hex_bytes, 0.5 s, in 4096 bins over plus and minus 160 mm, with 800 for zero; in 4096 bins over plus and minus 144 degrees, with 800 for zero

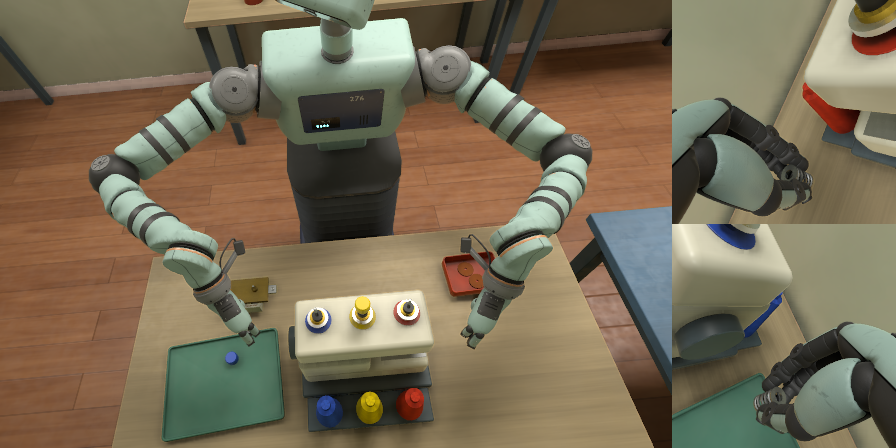R -213 730 239, 0 100 0, 56 0 -83, 7, tips 13 30 104, 21 50 105, 5 49 106. L 212 720 226, 0 100 0, 44 0 90, 7, tips 12 -29 105, 21 -47 107, 6 -49 106. Base. Camera 903, -5 83 55, 100 6 0

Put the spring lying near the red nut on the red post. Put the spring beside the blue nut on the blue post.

A8297E359800800800FFF800800800800800800800800800B5C75B33B800800800FFF800800800800800800800800800800800800
